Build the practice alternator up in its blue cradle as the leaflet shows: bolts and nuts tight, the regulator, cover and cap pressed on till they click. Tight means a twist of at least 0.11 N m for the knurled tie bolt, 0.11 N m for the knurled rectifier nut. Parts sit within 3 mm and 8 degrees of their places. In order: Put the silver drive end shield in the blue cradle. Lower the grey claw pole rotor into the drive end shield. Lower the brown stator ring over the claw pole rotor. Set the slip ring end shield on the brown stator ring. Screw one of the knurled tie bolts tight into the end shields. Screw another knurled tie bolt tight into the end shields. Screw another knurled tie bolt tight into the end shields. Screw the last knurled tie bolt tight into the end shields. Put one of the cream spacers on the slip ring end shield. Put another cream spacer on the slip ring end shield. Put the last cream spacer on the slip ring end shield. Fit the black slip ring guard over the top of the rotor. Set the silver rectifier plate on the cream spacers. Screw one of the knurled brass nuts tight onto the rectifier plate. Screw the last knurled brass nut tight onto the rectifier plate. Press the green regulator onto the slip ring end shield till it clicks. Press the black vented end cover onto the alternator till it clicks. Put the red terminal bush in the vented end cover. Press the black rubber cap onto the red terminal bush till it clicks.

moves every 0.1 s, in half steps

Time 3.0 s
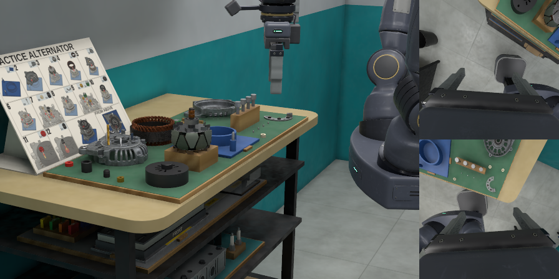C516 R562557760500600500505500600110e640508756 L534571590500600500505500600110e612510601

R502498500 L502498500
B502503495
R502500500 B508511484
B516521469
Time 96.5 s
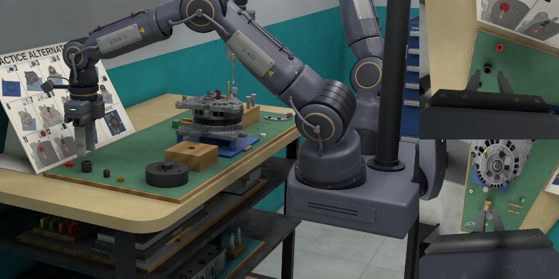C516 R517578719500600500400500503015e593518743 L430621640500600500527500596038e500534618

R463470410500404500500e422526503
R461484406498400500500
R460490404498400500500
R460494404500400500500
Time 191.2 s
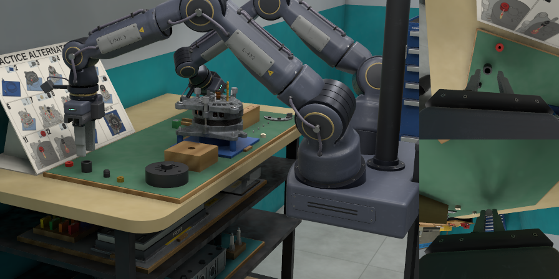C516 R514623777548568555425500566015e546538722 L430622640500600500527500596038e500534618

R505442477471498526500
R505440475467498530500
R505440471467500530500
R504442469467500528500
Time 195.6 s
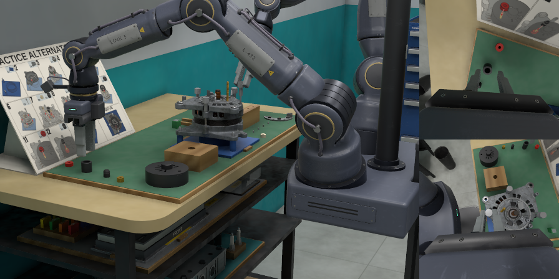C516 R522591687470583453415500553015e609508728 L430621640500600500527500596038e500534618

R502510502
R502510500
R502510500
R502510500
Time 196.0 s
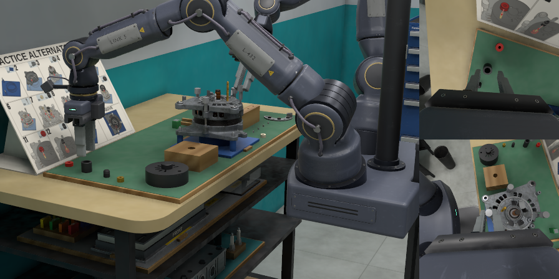C516 R522593687470583453415500553015e608508728 L430621640500600500527500596038e500534618

R502510500
R502510500
R502510500
R502510500
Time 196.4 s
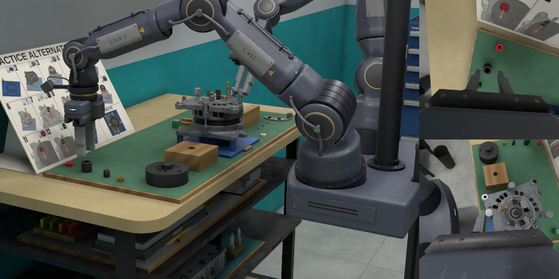C516 R522596687470583453415500553015e606509728 L430621640500600500527500596038e500534618

R502510500
R502510500
R504510500
R504510500
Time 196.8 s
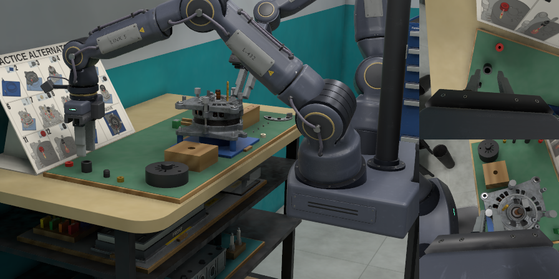C516 R522598687470583453415499553015e605509729 L430621640500600500527500596038e500534618

R502510500
R502506500
R502498500
hold
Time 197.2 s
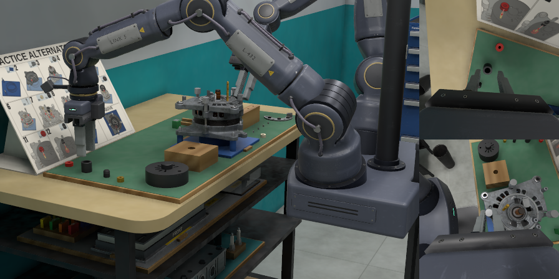C516 R522599687470583453415500553015e605509729 L430622640500600500527500596038e500534619

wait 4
R502500502500500500515
R502500502500500500507
hold
hold
hold
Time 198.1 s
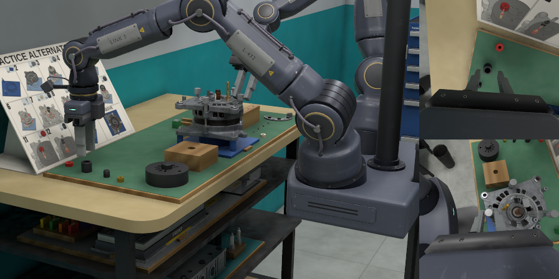C516 R522599687470583453415500553022e605509729 L430621640500600500527500596038e500534618

R502498500
R502498498506498497500
R504500498521498487500
R504502498535500476500
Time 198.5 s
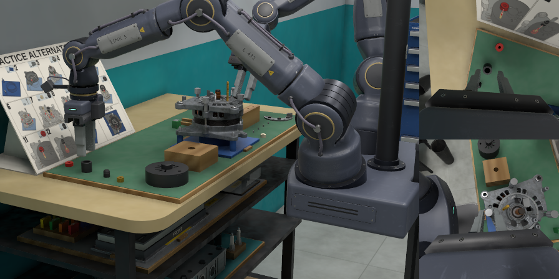C516 R522599687474587458415500552022e603509728 L430621640500600500527500596038e500534618

R502500500552500466500
R502500502559492467500
R502498500548464480500
R502498500529436492500
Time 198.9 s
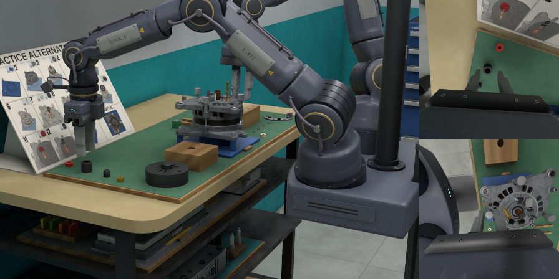C516 R522599687496600492409499542022e591508719 L430622640500600500527500596038e500534619

R504500502514422498500
R504502502508420499500
R502500502504418500500
R502500500502418500500
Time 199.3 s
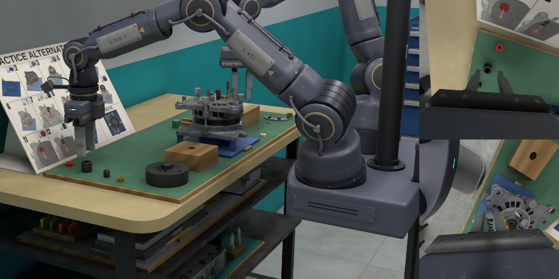C516 R522599687499600499401499484022e587510720 L430622640500600500527500596038e500534618

R502500500502420500500
R502500500502418500500
R504500500502420500500
R504500500500422500500
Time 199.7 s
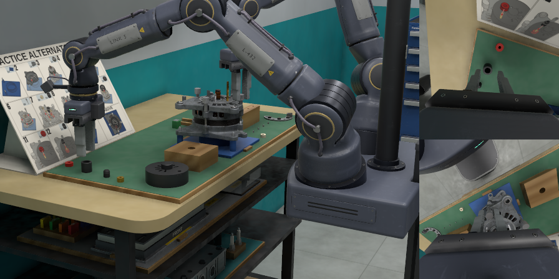C516 R522600687500600500429500430022e585511723 L430622640500600500527500596038e500534618

R502500500500432500500
R502500502500442500500
R502500500500450500500e498502504
R502500500500462500478
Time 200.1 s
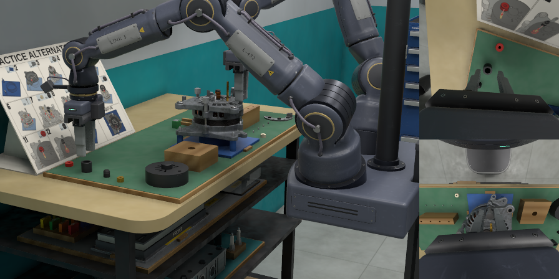C516 R522600687500600500467500406022e584512725 L430622640500600500527500596038e500534618

R502498500500480500500
hold
hold
hold
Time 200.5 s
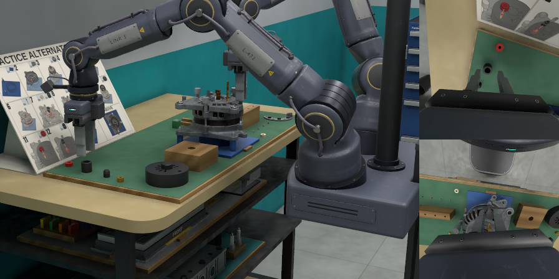C516 R522600687500600500475500403016e584512725 L430622640500600500527500596038e500534618

hold
hold
hold
R504500502500546500500
R504502502500592500500
